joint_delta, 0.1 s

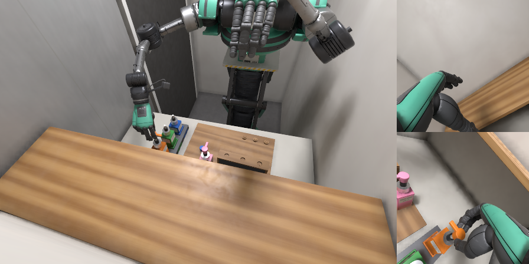R joints 66 62 -64 88 77 -56 1, 571 -319 228, -1 -1 -100, 93 36 -2, 19, tips 15 28 124, 24 62 125, 6 62 125, -10 43 56, -22 42 51. L joints 96 9 -48 83 25 -96 46, 583 2 624, 49 0 -87, -87 0 -49, 96, tips 15 12 123, 21 -106 124, 4 -106 125, -13 -107 122, -28 -104 102. Torso joints 355. Base. Camera 980 46 855, -57 -23 -78, -28 96 -8

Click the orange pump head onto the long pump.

R502500487497501513500485t500508498i499496499m500495498r499499500l500500500 L503499501497501500499500 T498
